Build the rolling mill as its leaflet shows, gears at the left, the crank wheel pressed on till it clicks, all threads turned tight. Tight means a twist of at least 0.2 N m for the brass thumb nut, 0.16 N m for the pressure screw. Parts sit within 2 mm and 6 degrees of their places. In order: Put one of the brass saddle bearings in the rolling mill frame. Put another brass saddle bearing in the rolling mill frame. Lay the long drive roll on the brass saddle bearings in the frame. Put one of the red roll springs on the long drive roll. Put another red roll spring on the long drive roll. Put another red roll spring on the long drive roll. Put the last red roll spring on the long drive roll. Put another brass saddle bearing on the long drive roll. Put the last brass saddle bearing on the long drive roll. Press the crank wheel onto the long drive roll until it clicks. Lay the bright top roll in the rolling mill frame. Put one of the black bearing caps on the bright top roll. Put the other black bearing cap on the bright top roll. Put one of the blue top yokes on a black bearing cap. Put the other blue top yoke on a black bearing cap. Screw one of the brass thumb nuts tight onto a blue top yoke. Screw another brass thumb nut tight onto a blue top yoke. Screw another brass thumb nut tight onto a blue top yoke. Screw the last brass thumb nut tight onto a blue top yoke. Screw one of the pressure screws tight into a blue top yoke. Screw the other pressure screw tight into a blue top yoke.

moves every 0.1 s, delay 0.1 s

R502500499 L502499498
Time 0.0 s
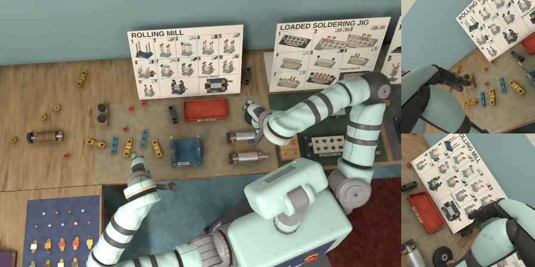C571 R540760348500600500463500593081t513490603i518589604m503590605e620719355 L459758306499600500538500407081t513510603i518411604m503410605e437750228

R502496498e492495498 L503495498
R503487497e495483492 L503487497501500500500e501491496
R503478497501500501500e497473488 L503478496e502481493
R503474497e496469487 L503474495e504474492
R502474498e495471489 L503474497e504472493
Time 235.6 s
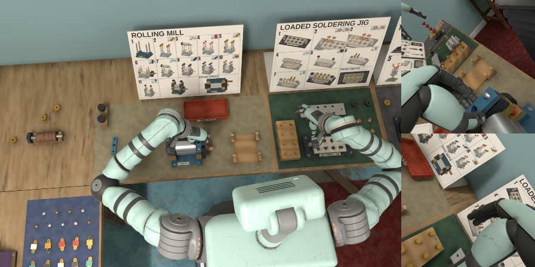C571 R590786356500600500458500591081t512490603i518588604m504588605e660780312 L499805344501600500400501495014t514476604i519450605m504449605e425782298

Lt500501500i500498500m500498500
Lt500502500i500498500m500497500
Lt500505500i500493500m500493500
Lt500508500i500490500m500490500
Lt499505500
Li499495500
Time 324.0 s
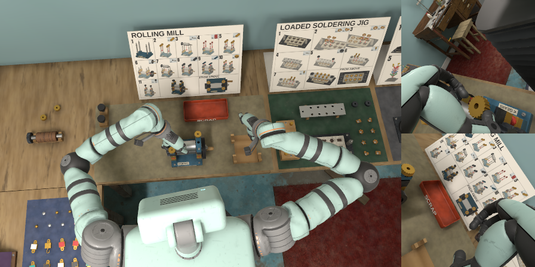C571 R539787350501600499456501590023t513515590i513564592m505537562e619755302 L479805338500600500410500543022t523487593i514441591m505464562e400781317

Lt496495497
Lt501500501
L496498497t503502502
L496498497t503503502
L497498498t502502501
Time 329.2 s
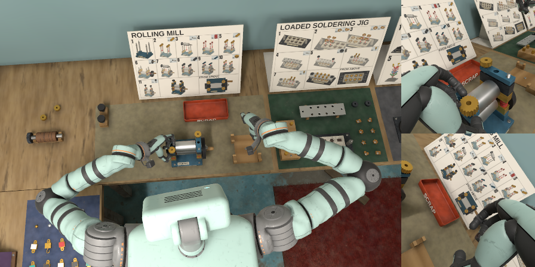C571 R541787351501600499457501590023t513515590i513564592m505537562e619754302 L476805336562576480470500405022t514485591i514437591m505464562e378792288

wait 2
L500499500501500501500t500497500i500503500
Lt501495500i501505500
hold
Lt500496500i500505500
Li500505500
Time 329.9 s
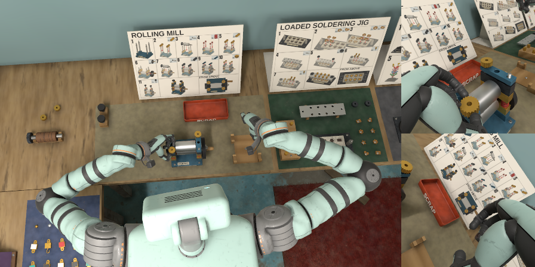C571 R541787351500600499457501590023t513515590i513564592m505537562e619754302 L476805336561577481470500405015t514480591i514442591m505464562e379792289

Lt500498500i501505500
Lt499503500i500503500
Lt500494497i501508496m500500499
Lt502484493i503515491m500500497
Lt503478489i505520486
L499498498500501500500t503479490m500500497
L500498498500507500500t503477489i505522486m500500497
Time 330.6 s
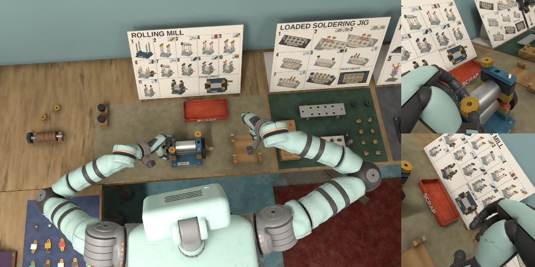C571 R541787351500600499457501590023t513515590i513564592m505537562e619754302 L476805336561577481470500405011t514478590i515446591m505464560e379792289

L500499499500513500500
L500499499500516500500m500500497
L501498498500516500500t502477487
L501498498500516500500
L501498498500517500500t500477486m500500498
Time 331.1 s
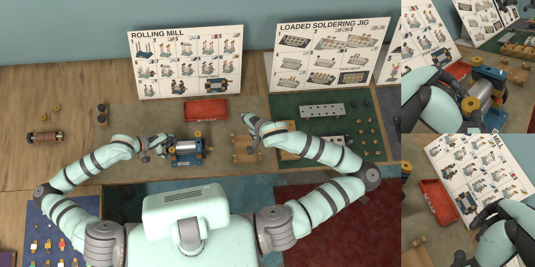C571 R541787351501600499457501590023t513515590i513564592m505537562e619754302 L476805336555577467449500414011t517478592i515446591m505464556e378787292

L501498498500517500500
L501498497500517500500
L502498497500517500500
L502498497500517500500m500499499
L501497497500518500500
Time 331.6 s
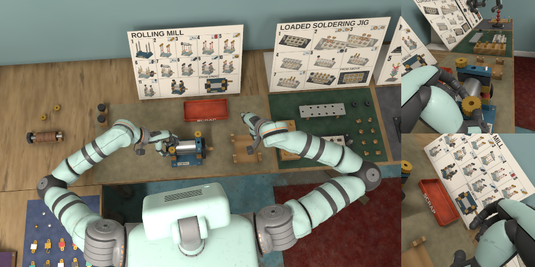C571 R541787351501600499457501590023t513515590i513564592m505537562e619754302 L475805336543577452425500433010t518477592i515446591m505464554e381786298

L501497497500517500500
L501498497500510500500
L501497496500504500500t498478485
hold
hold
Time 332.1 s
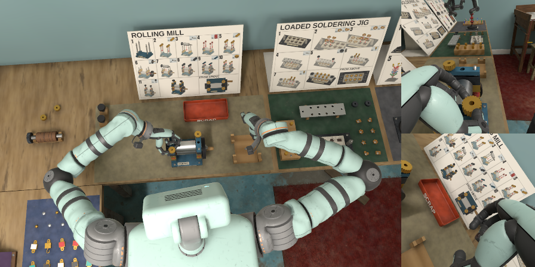C571 R541787351501600499457501590023t513515590i513564592m505537562e619754302 L475805336532577444413500450011t518477592i515446591m505463553e385785303

L501498496500508500500
L501498496500515500500
L501498497500518500500
L501498497501517501500
L501497496501511501500t497478484i505522487
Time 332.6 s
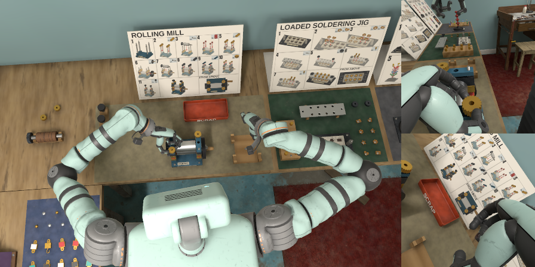C571 R541787351501600499457501590023t513515590i513564592m505537562e619754302 L475805336523576440406501465011t518477592i515446591m505463553e389784308

hold
L500498496
L500498496500502500500
hold
hold
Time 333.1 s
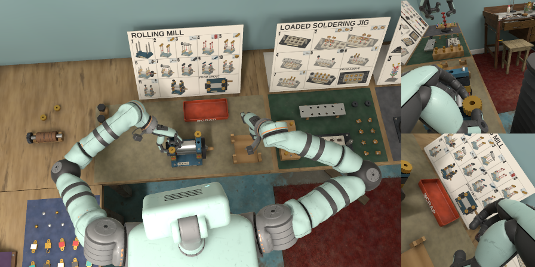C571 R541787351500600499457501590023t513515590i513564592m505537562e619754302 L475805336517577438404501474011t518477592i514445592m505463553e391783310

L501498495500508501500t497478484
L501498495500515501500
L501498496500518500500
L501498496501517500500
L500499497501511501500
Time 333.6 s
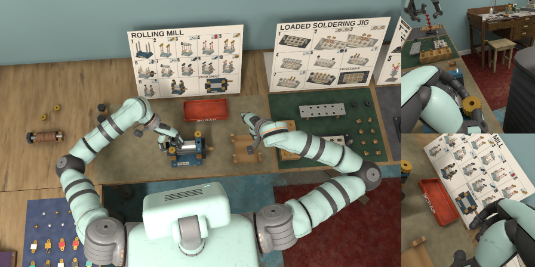C571 R541787351500600499457501590023t513515590i513564592m505537562e619754302 L475805336507576436400501490011t518477592i514446592m505463553e396782314

L500499498
hold
Lt496478483
Lt498481489i503518491
Lt498493497i501507498
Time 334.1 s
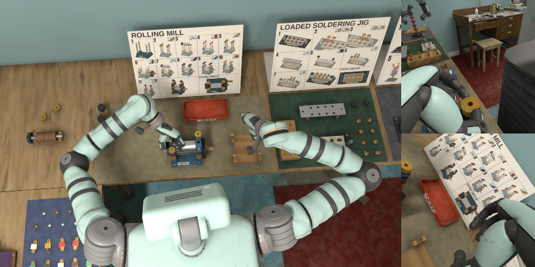C571 R541787351500600499457501590023t513515590i513564592m505537562e619754302 L475805336501577436400501499010t517477592i515446592m505463553e398780316

Lt500501500i499500500
Lt500502500i499499500
Lt500502500i499498500
Lt500502500i500497500
Lt499505499i499494499m500500501
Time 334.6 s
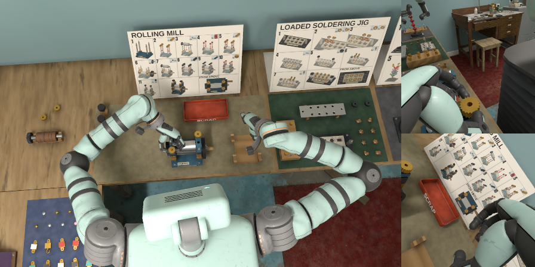C571 R541787351500600499457501590023t513515590i513564592m505537562e619754302 L475805335500577436400500500014t517480593i514444592m505463553e399780316

Lt497508499i499493500m500501505
Lt497505499m500501506
Lt498501499m500501506
L499498499500499500500i500499500m500500505
L499498499500492500500
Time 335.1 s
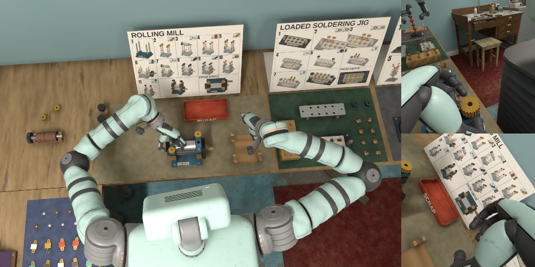C571 R541787351500600499457501590023t513515590i513564592m505537562e619754302 L475805336500577436400500500023t514486591i513437592m505464559e399780317

L499499499500485500500t499499499
L498499498500482500500e484511484
L498499498500482499500
L498499499500482499500
L499498499500481500500m500500501
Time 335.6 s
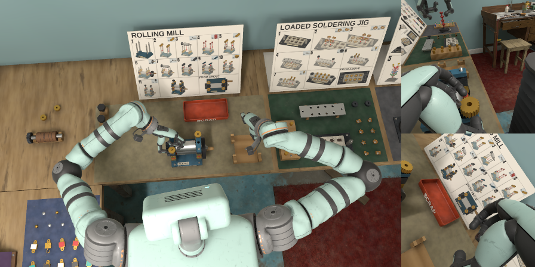C571 R541787351500600499457501590023t513515590i513564592m505537562e619754302 L475805336519577439404500471022t513484590i514437592m505464562e392784310

L499498498500481500500
L499499498500482500500
L499499499500482500500
L499499498500482500500
L499499498500482499500
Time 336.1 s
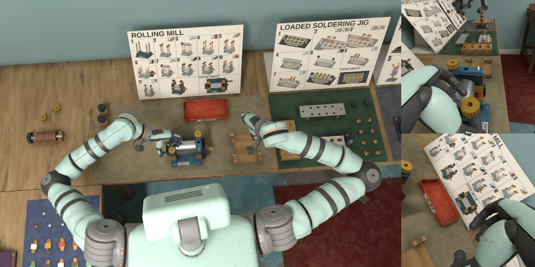C571 R541787351500600499457501590023t513515590i513564592m505537562e619754302 L476804336538577449420500440022t513484590i514437592m505464563e384785301

L499499498500482499500
L499499498500482500500
L499499498500482500500e493503488
L499499498500482500500
L500499498500482500500
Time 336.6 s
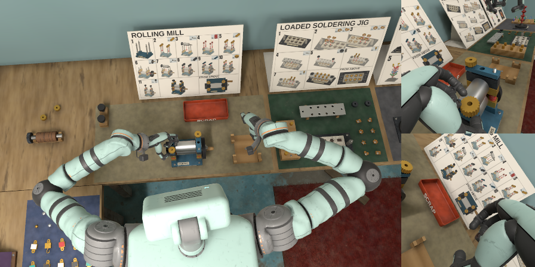C571 R541787351500600499457501590023t513515590i513564592m505537562e619754302 L476805336554577465446500416022t513484590i514437592m505464563e378786294

L500499498500482500500
L500499498500483500500
L500499498501489500500m500500499
hold
hold
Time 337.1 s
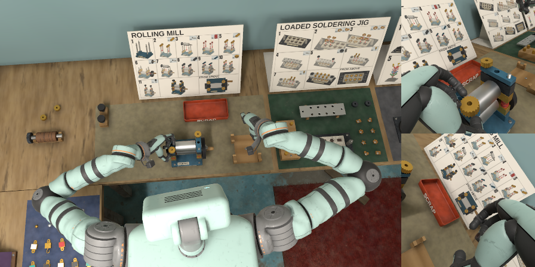C571 R541787351500600499457501590023t513515590i513564592m505537562e619754302 L476804336561577481470501404022t513484590i514437592m505464562e377789290

Lt500497500i500503500
Lt501495500i501505500m500500501
Li501505500
Li501505500
Lt500498500i500505500
Li500505500
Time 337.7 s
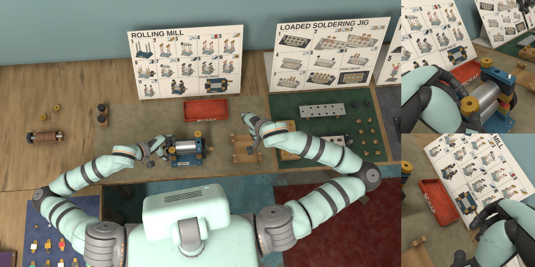C571 R541787351500600499457501590023t513515590i513564592m505537562e619754302 L476805336561577481470501405015t514480590i514442592m505464562e377789290

Lt500498500i500500499
Li500499499
Lt501493497i502509496m500500499
Lt501485493i503518491m500500497
L500499499500501500500t502484493i504518491
L501499499500507500500t501485494i500516492m500500497
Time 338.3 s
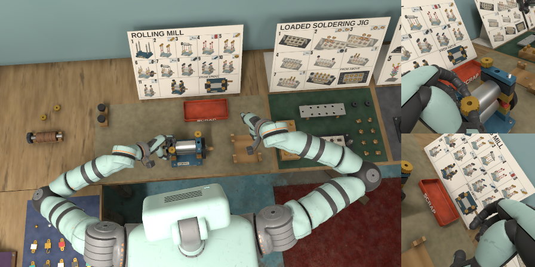C571 R541787351501600499457501590023t513515590i513564592m505537562e619754302 L476805336561577481470500405010t515478590i520446591m505463561e377789290

L501499499500514501500t502482492i499518490m500500497
L499500500500516501500t504479490i505520488e500492508
L499500499500516500500t504477488i505522487m500500497
L500500499500516500500t502477487
L500499499500517500500t501477486m500500497
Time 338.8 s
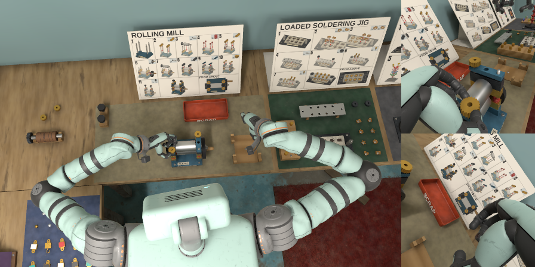C571 R541787351501600499457501590023t513515590i513564592m505537562e619755302 L476805336554577466447500415011t516478592i515446591m505463557e377785293

L500499498500517500500i504520488
L501499498500517500500
L501499497500517500500m500499498
L501498497500518500500
L501498497500518500500
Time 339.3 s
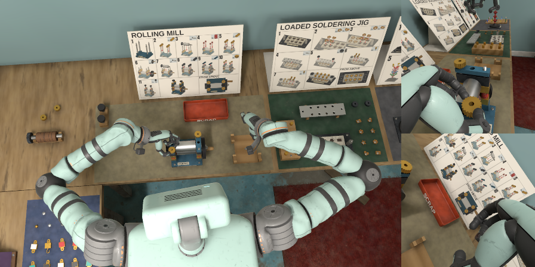C571 R541787351501600499457501590023t513515590i513564592m505537562e619754302 L476805336541577451424501436011t520478592i515446590m505463554e380784299

L500498498500516500500t497477484i504520489
L498498499500510500500
Lt496480487i503519491
Lt496478485i504521489
hold
L498498500499503501500t496478484
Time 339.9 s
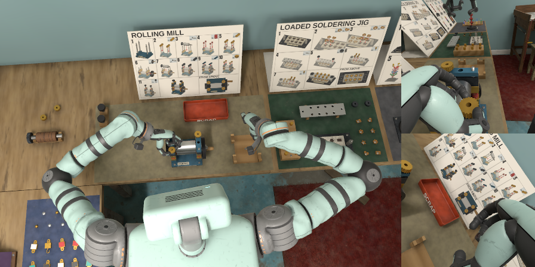C571 R541787351500600499457501590023t513515590i513564592m505537562e619754302 L476805335532577445413501450010t520477592i515446591m505462553e385784304

L498498500499509501500
L499498500500514500500
L499498500500516500500
L497498503500516501500
L497498504499510501500t499480487i504519486
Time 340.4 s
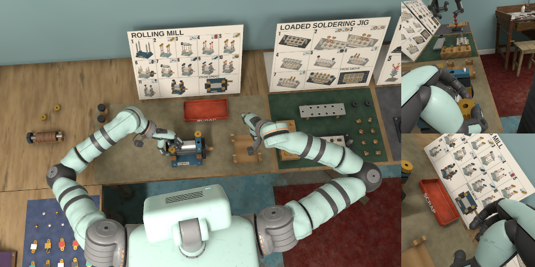C571 R541787350500600499457501590023t513515590i513564592m505537562e619754302 L476805334523577441406501466007t519475591i515448591m505462553e389783308

hold
hold
L496498507500500500500
hold
hold
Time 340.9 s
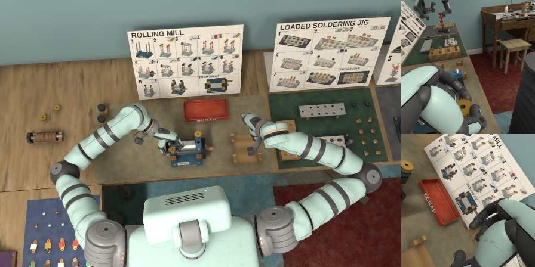C571 R541787350500600499457501590023t513515590i513564592m505537562e619755303 L476805333517577439403501475003t519472590i516451591m505462552e391783310

Lt499486493i503513491
Lt498502501i501504497
L494498507t498509504i500498500
Lt498511504i500497500
Lt497511503i500497500
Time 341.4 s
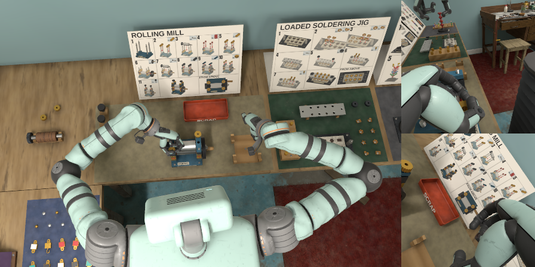C571 R542787350500600499457501590023t513515590i513564592m505537562e619755303 L477805334516577438403500475000t522464587i516451591m505462553e391782311

Lt496510503i500498500
Lt495512502i500495500m500500501
Lt493518502i498490499m500501505
Lt491519502i498488498
Lt489518502i498492500m500500505
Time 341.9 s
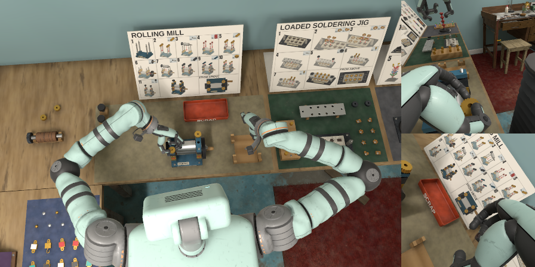C571 R541787351500600499457501590023t513515590i513564592m505537562e619755303 L476804336517577438403500475011t522476589i515443591m505463554e391782311

Lt493506500i499498500m500500505
L500498499500500500500t499497500i500501501m500500505
hold
Lt502495500
hold
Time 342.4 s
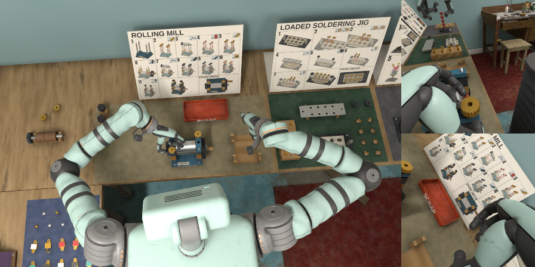C571 R541787351500600499457501590023t513515590i513564592m505537562e619754302 L475804336516577438403500475025t513488591i513436591m505463562e391782311

L499499499
hold
hold
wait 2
L499486500
L497475503t500502500i500498500
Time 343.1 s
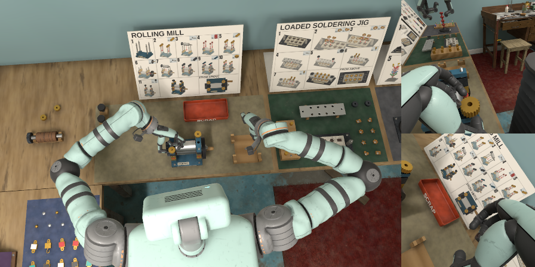C571 R541787351500600499457501590023t513515590i513564592m505537562e619754302 L475804336516577438403500475023t514485591i513436592m505463562e391782311

L492480505501497501500
L485490506502493502500
L476498509503489503500
L469503512504486503500
L466505513504484503500
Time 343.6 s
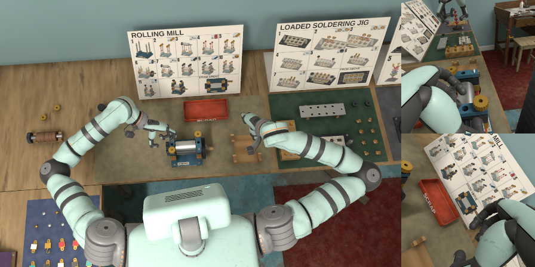C571 R541787351500600499457501590023t513515590i513564592m505537562e619754302 L467798340521580443407498462026t514487591i513434592m505463562e385776309

L465506513504483504500
L465506513504483505500
L465506514504483505500
L465506514505483504500
L465506513505483504500
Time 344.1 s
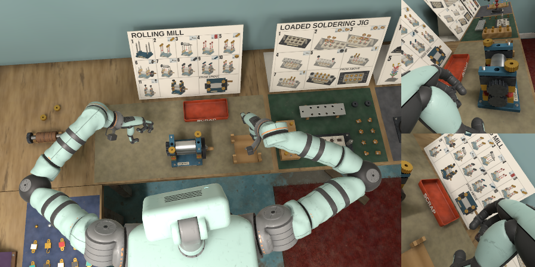C571 R541787351500600499457501590023t513515590i513564592m505537562e619754302 L448802349531585458425496434026t514487591i513434592m505463562e373773296

L466506513505483504500
L466506513505483505500e490498481
L466506513504483505500
L466506514504483504500
L466506514505483504500
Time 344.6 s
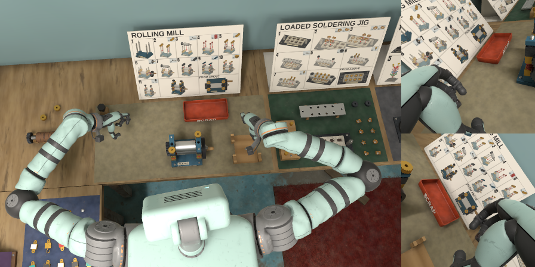C571 R541787351500600499457501590023t513515590i513564592m505537562e619754302 L429806357535591477450497413026t514487591i513434592m505463562e367770284

L466506513504483505500
L466506513503483505500
L466506514502483506500
L467506514501483506500
L467506514500483506500
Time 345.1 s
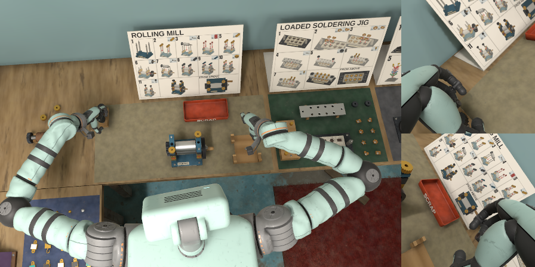C571 R541787351501600499457501590023t513515590i513564592m505537562e619754302 L409810366531595493481499402026t514487591i513434592m505463562e364767278

L468506514500483507500
L468506514500483507500
L467506515500483507500
L467506515500482506500
L467505515500482506500
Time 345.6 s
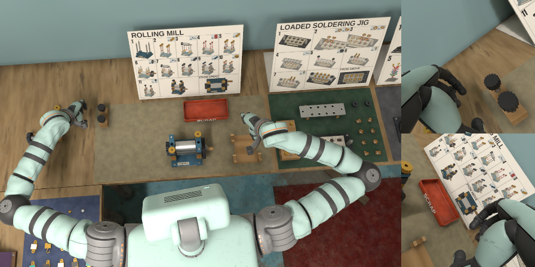C571 R541787351501600499457501590023t513515590i513564592m505537562e619754302 L390815374521598500514498401026t514487591i513434592m505463562e364766279

L467506514499483507500
L468507514499483507500
L468507515499483507500
L468509515499483507500
L468511515498482506500
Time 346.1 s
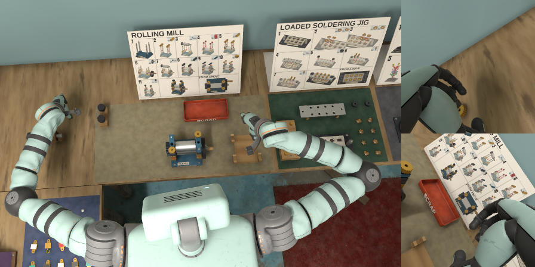C571 R541787351501600499457501590023t513515590i513564592m505537562e619754302 L371819383509600503545499411026t514487591i513434592m505463562e367768285

L469512515497483505500
L471511514497484505500
L478509511498487505500
L485506507499491504500
L493502503
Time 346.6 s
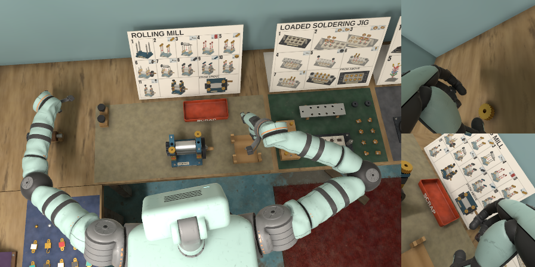C571 R541787351501600499457501590023t513515590i513564592m505537562e619754302 L355826390501600500568499427026t514487591i513434592m505463562e374773297

hold
L501498499500500501500
hold
L501500500
L500509500
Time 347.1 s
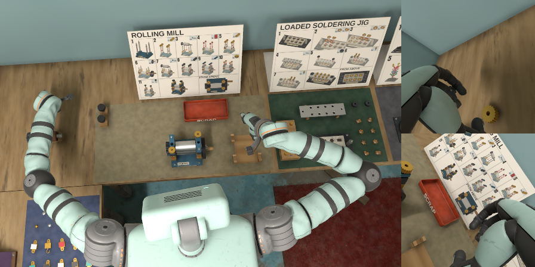C571 R541787351501600499457501590023t513515590i513564592m505537562e619754302 L354826390500600500570500428026t514487591i513434592m505463562e376773299

L499517499
L499520498
L500518498
L500515498
L500513498
